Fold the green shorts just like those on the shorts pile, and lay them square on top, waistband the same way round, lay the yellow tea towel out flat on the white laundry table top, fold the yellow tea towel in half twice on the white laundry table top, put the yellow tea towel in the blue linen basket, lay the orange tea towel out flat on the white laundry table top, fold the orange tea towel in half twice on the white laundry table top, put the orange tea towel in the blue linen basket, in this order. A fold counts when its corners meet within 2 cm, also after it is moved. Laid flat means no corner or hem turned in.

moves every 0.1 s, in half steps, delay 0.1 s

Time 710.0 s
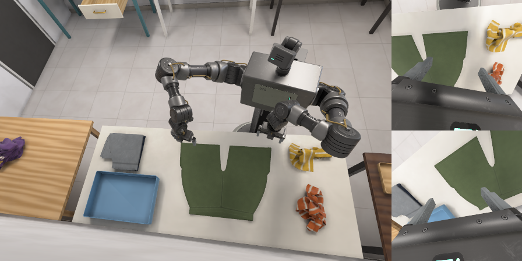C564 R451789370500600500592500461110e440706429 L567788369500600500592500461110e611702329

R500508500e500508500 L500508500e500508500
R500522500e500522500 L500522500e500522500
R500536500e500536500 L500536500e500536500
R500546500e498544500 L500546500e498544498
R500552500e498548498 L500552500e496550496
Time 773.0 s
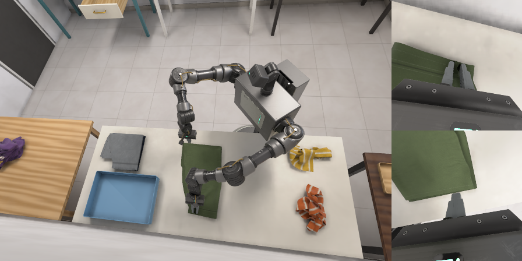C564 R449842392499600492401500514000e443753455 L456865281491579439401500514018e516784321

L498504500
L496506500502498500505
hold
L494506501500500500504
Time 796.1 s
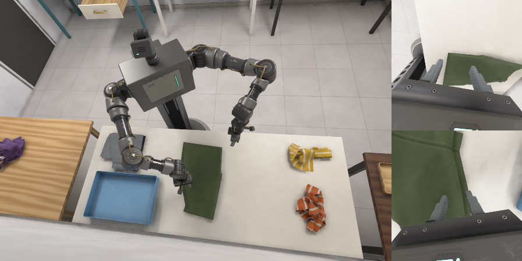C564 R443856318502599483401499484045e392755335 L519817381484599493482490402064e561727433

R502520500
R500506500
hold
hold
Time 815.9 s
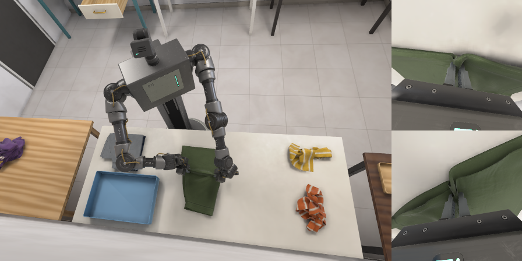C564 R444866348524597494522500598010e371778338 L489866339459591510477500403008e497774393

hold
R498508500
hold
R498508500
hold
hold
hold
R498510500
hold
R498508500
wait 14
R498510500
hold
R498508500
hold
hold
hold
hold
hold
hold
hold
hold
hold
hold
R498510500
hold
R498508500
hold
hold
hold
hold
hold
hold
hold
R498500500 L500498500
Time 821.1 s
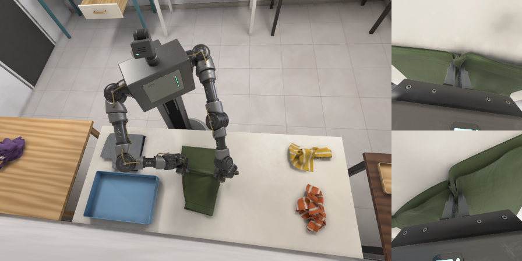C564 R444863347523597495522500598008e371776337 L489862339459591510477500403008e500769392

R500458502 L500458502
R500460500 L500458500500500500500
R500460500502500500500 L500458500
R500460500 L500458502
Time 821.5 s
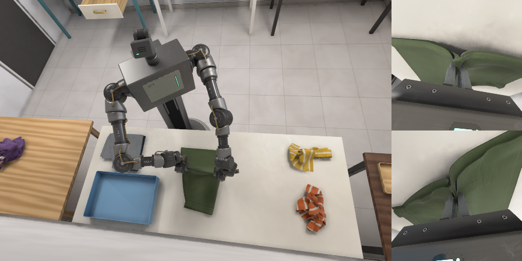C564 R444854348523597495522500598008e371771335 L489854339459591509478500403008e506760391

R500458500 L498458502
R500460500 L498458502
R500460500e503468490 L500460502
R500460500e505456487 L500460502
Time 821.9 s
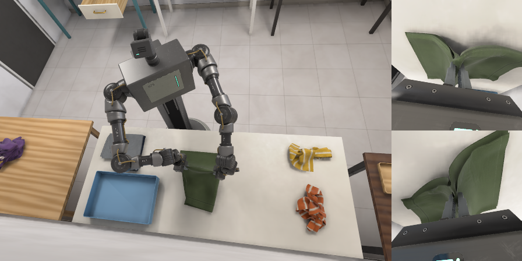C564 R444846348523597495522499598008e371765333 L489845339459591509478500403008e512753391

R500460500e507452487 L500460500
R500466500e505460489 L500466500
R498478502 L500478502
R500488500 L500488500
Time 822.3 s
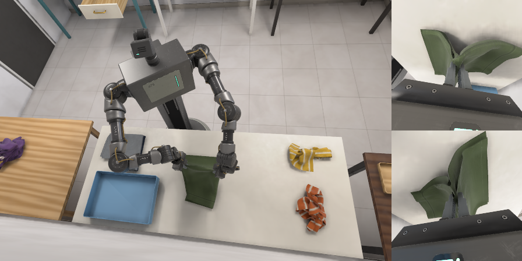C564 R444839348523597495522499598008e372758331 L489838339459591509478500403008e514749392

hold
R500500500
hold
L500498502
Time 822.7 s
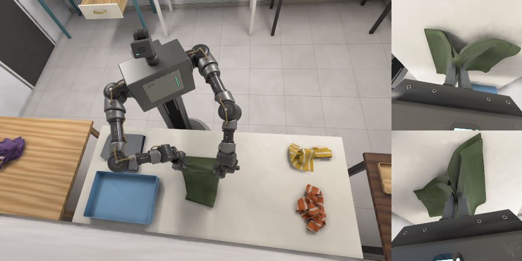C564 R444837347523597495522499598008e373757331 L489837339459591510478500403008e515748392

hold
hold
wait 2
R500488500e502486498 L498488500
R500474500e501468494 L498476500
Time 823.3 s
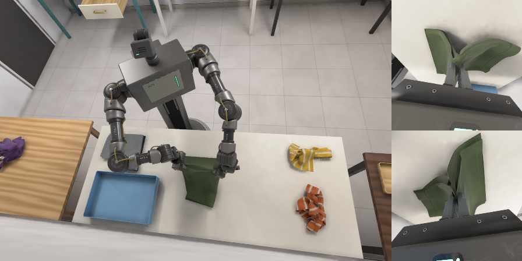C564 R444837348523597495522499598008e373756331 L489836339459591510478500403008e515748392

R500458502e503454492 L500460502
R500448502e503448492 L500450502
R500444502e505440493 L500442502
R500444500e506436495 L500442500
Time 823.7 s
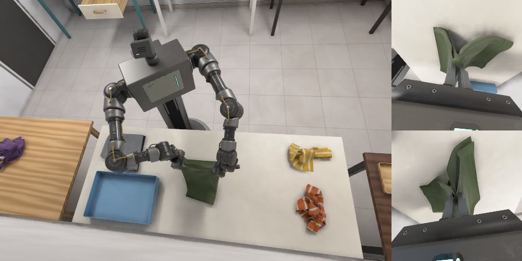C564 R444828348523597495522499597008e373746329 L489828339459591509478500403008e519741393

R500444500e502438496 L498444500
R498444500 L500446502500498500500
R498444500500496500500 L500444502500496500500
R500444500500492500500e494448501 L500444504500494500500
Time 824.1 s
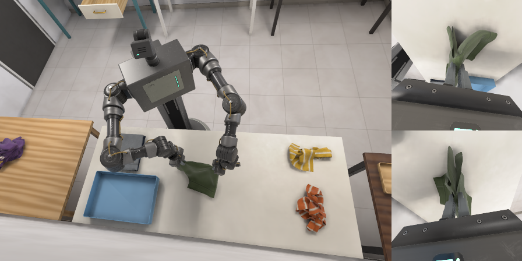C564 R444817347523597495522499598008e373735329 L489816339459591509479500402008e522734394

R500444496500492500500e492434503 L499444506500492500500
R499444494500492500500e492440505 L501444508502492500500
R499446494500492500500 L501446508502492500500
R499446492500492500500 L501446508500492500500
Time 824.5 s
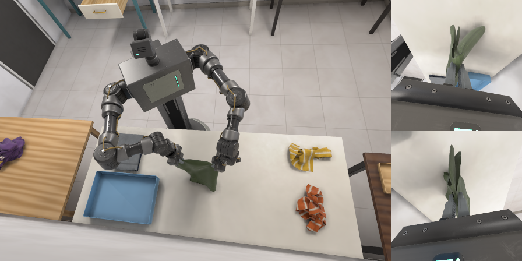C564 R444805347524597497516499599008e372723330 L489805340459591507484500401008e526727397

R497458494500494500500 L501456508e520468516
R500468496500496500500 L501466506500496502500e513470513
R500482498 L500482504
hold
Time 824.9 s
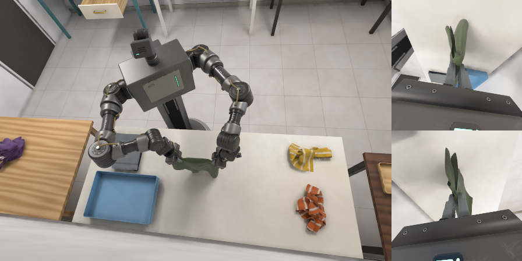C564 R444797345524597498513499599008e370718330 L490796341458591505488500401008e529721399

hold
hold
R500496502 L500496500
R500484502e500486500 L500486502e500484500
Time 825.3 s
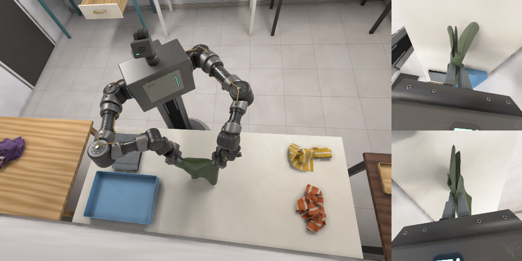C564 R444797345524597498513499599008e370718330 L490796341458591505488500401008e529721399

R500468502e500468500 L500468502e500468500
R498456502e500456500 L498454502e500456500
R498446502e498450500 L498446502e500450500
R498440500e498446502 L500440500e498446500
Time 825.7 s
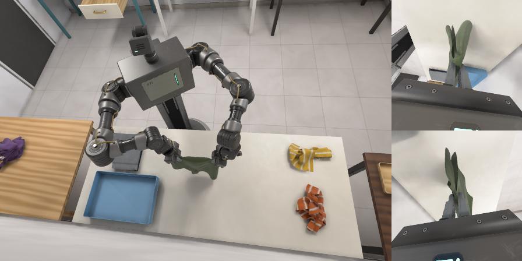C564 R444790345524597498513499599008e370710330 L489789341458591505488500401008e529713400

R500450500e500452502 L500450500e498452500
R500458500e500458500 L500458500e500458500
R500458500e500458500 L500460500e500458500
R500458500e500458500 L500458500e500460500
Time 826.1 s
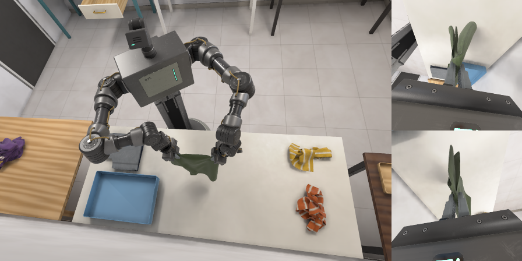C564 R444779345524597498513499599008e370700330 L490778341458591505488500401008e528703400

R500460502e500460500 L498460502e500460500
R498470502e500466498 L498468502e502466500
R498482502e502478498 L500482502e500478500
R500494500
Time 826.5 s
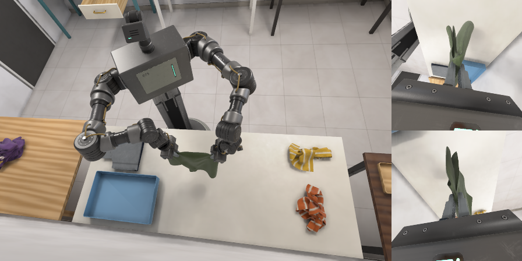C564 R444772345524597498513499599008e370693330 L489771341458591505488500401008e528696399

hold
hold
hold
hold
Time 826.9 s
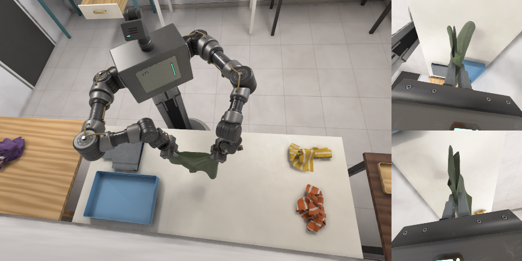C564 R444772345524597498513499599008e370693330 L490771341458591505488500401008e529696399

hold
hold
hold
R500500500
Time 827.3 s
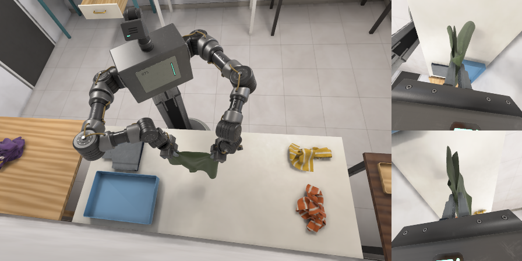C564 R444772345524597498513499599008e370693330 L489771341458591505488500401008e529696399

B500500499
B500500493
B500500484
B500500474
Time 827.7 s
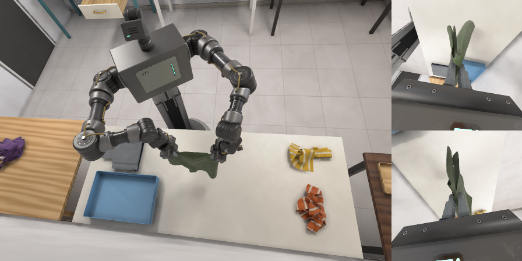C564 R442772345524597497514499599008e367693331 L488771340458591506487500401008e527696397

R494498499 L494498499 B500500465
L494498499500500498500 B500500457
L496498498 B500500449
L496498500 B500500443
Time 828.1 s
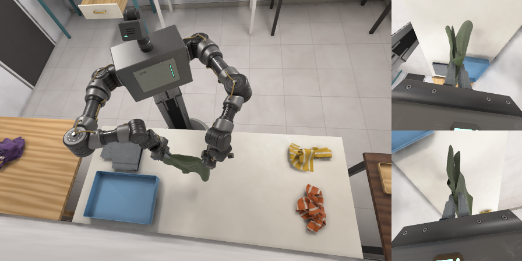C564 R428772342523597495525499597008e350693338 L473771332459591510476500403008e517696383

R498498502 B500500436
B500500431
L498498500 B500500427
B500500422
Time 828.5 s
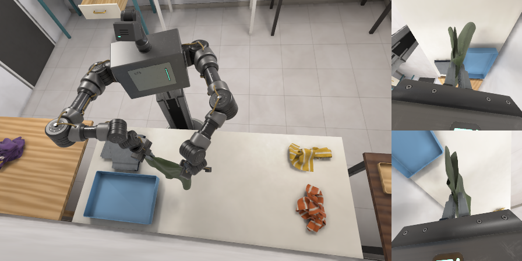C564 R403772341522597490543499590008e325693353 L445771323462591518457500410008e498696363

B500500420
R498498502 L498498502 B500500418
B500500418
B500500420
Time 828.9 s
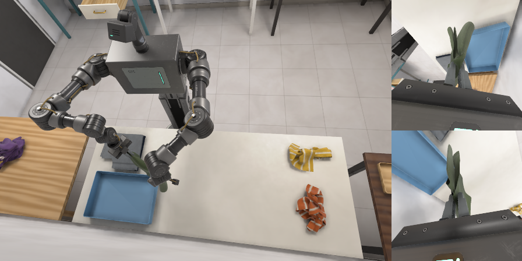C564 R373772347519597485564499577008e300693378 L409771319468591527436500423008e470696345

B500500422
B500500423
B500500429
B500500434
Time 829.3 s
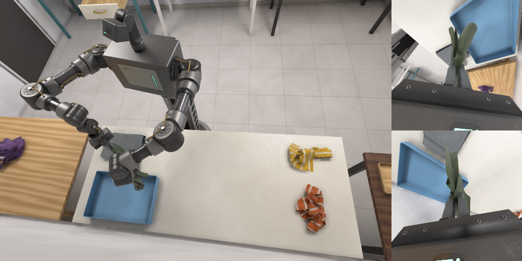C564 R346772360515597481580499560008e283693406 L375771324475591533420500440008e440696336

B500500439
B500500446
L504498500 B500500453
R504498500 B500500462
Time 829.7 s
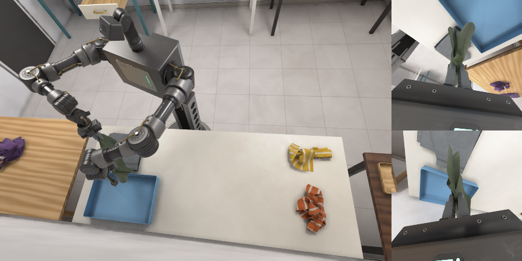C564 R328772373511597479589499545008e274693429 L350771333481591537411500455008e418696333

B500500470
L504500500 B500500480
B500500489
R504498498 L506498497
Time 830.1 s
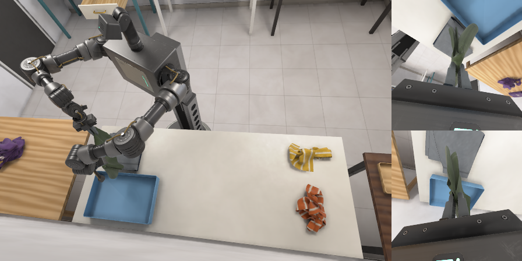C564 R321772381510597478593499538008e272693438 L340771338485591539407500462008e409696332

hold
hold
hold
hold
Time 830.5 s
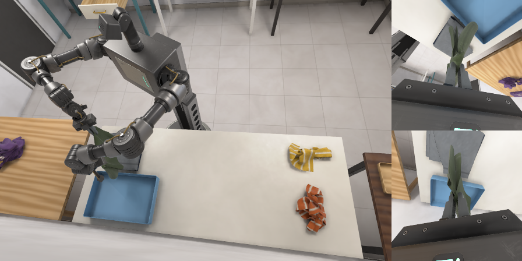C564 R321772380509597478593499537008e273693437 L340771338484591539407500462008e410696332

hold
hold
hold
hold
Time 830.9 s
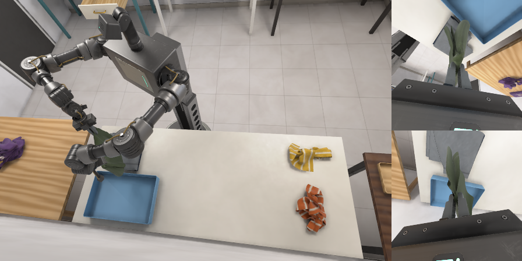C564 R321772380510597478593499537008e273693437 L340771338484591539407500462008e410696332

hold
hold
hold
hold
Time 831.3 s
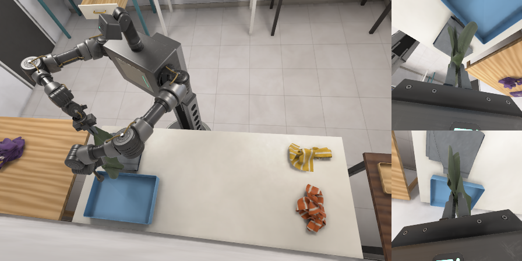C564 R321772380509597478593499537008e273693437 L340771338484591539407500462008e410696332

hold
hold
hold
hold
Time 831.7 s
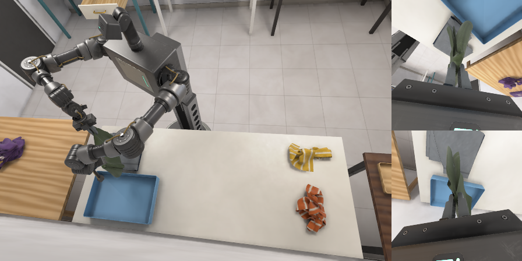C564 R321772380509597478593499537008e273693437 L340771338484591539407500462008e410696332

hold
hold
hold
hold
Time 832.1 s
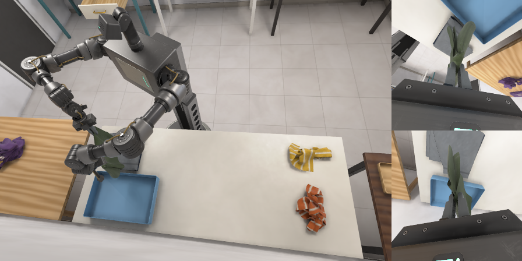C564 R321772380510597478593499537008e273693437 L340771338484591539407500462008e410696332

hold
hold
hold
hold
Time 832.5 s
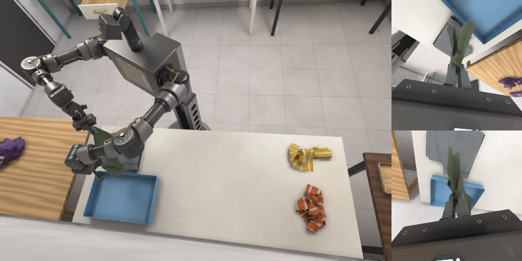C564 R321772380509597478593499537008e273693437 L340771338484591539407500462008e410696332

hold
hold
hold
hold
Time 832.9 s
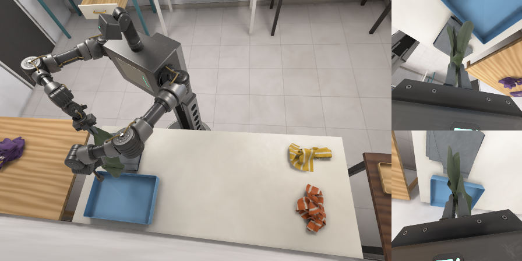C564 R321772380509597478593499537008e273693437 L340771338484591539407500462008e410696332

hold
hold
hold
hold
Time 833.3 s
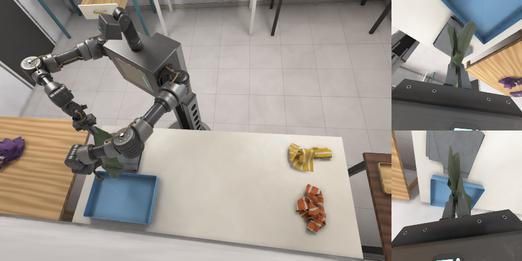C564 R321772380509597478593499537008e273693437 L340771338484591539407500462008e410696332

hold
hold
hold
hold
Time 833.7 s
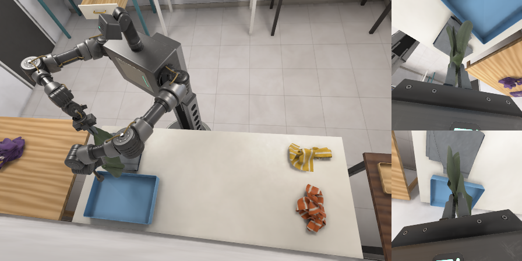C564 R321772380509597478593499537008e273693437 L340771338484591539407500462008e410696332

hold
hold
hold
hold
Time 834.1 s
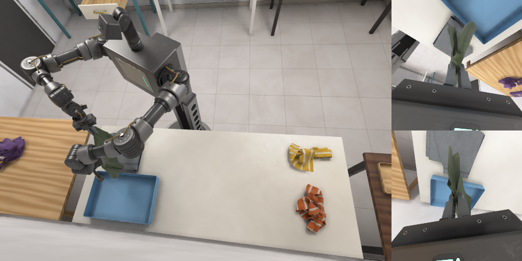C564 R321772380509597478593499537008e273693437 L340771338484591539407500462008e410696332

hold
hold
hold
hold
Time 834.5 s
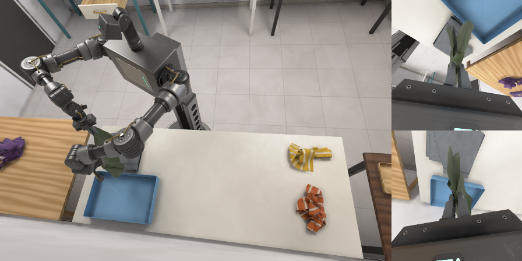C564 R321772380509597478593499537008e273693437 L340771338484591539407500462008e410696332

R496500496500496500500 L502500500500496500500
R489500493500490500500 L504500500500490500500
R483500488500486500500 L508500499500484500500
R478500482500482500500 L508500499500480500500
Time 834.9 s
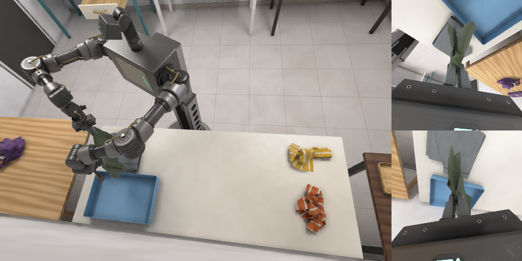C564 R320772379511597479591499542008e272694438 L340771338483591538409500458008e413697331

R478500478500478500500 L508500499500480500500
R476502478498478500500 L508502497500480500500
R476502478500478500500 L508504497500478502500
R476504478500478500500 L506504499500478502500
